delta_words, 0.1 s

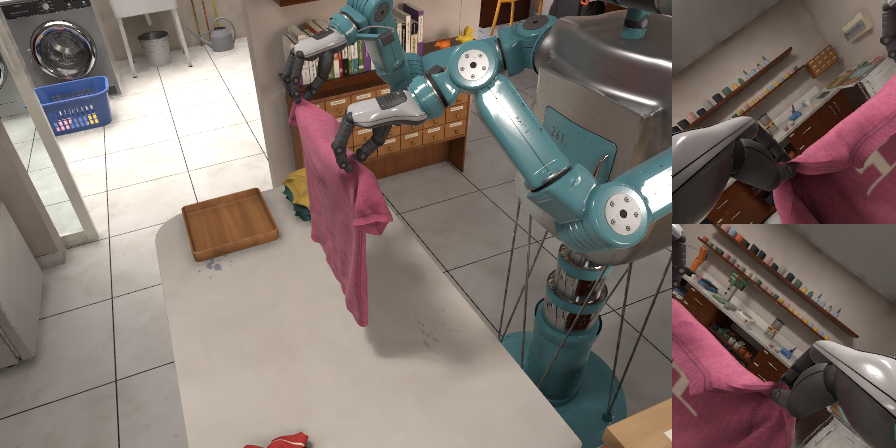R -93 417 945, -31 91 -27, -82 -40 -41, 0, tips 16 43 122, 17 57 125, 4 53 123. L -6 421 702, -41 91 1, 89 40 22, 0, tips 16 -45 122, 17 -58 125, 3 -52 123. Base. Camera 899, -4 61 79, 100 7 0

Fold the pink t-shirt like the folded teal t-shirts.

R left 14 down 2 near 4 tipnear 1 tipleft 2t502521490i503482493m501496498 L left 14 down 1 near 4 tipnear 1 tipleft 2t502477488i503520491m501505497 B500500500
